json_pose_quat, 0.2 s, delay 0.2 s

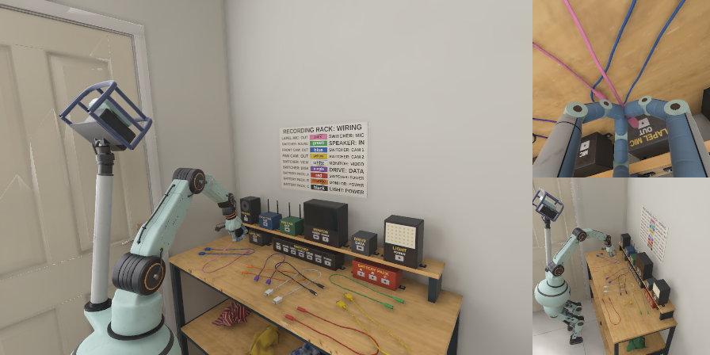R 578 227 68, 28 0 -96, 82 53 23, 2, tips 0 -3 133, 11 7 132, -9 5 132. Base. Camera -336 -857 628, 72 67 -15, 68 -73 -5
{"arm": {"position": [0.578, 0.227, 0.068], "rotation": [0.121, 0.482, 0.865, 0.068], "gripper": 0.002, "thumb": [0.000, -0.003, 0.133], "index": [0.011, 0.007, 0.132], "middle": [-0.009, 0.005, 0.132]}, "base": [0.000, 0.000, 0.000]}

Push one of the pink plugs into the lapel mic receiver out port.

{"arm": {"position": [0.625, 0.227, 0.033], "rotation": [0.125, 0.482, 0.865, 0.072], "gripper": 0.000, "thumb": [0.000, 0.000, 0.130], "index": [0.007, 0.004, 0.130], "middle": [-0.006, 0.004, 0.130]}}
